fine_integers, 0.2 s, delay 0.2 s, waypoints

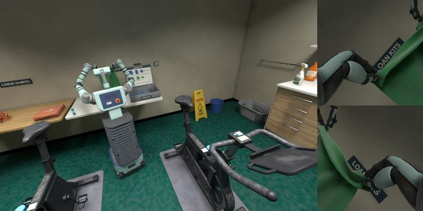R 615 -239 474, 59 14 -79, 77 18 61, 0, tips 11 33 104, 18 45 105, 3 45 107. L 671 -15 476, 50 -36 -79, -65 45 -61, 0, tips 11 -31 105, 19 -42 105, 2 -42 106. Base. Camera -1475 214 822, 78 -43 -46, -52 -85 -8
61500,-23938,47408,16391,20747,7040,0,1139,3263,10437,1811,4502,10536,258,4453,10724,67112,-1471,47636,-12504,24207,-8372,0,1104,-3146,10492,1858,-4158,10535,173,-4228,10590,0,0,0

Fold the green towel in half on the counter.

55818,-21771,41575,17054,21357,6097,0,1753,6637,8508,1570,2420,9409,476,2904,9759,61507,829,41602,-13002,24872,-7163,0,1781,-6745,8462,1466,-1811,9222,427,-2986,9762,-7,-6,0
